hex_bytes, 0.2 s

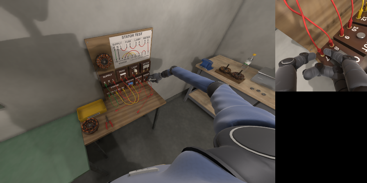R 149 799 986, -59 67 44, -76 -65 -2, 0, tips 0 -27 171, 15 16 177, -15 -25 120. Base. Head -20 45. Camera 931, 0 72 70, 100 0 0

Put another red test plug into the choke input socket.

85F7DE7E87EC7A6825FDD80080C7F98007EC7FF800800800800800800800800
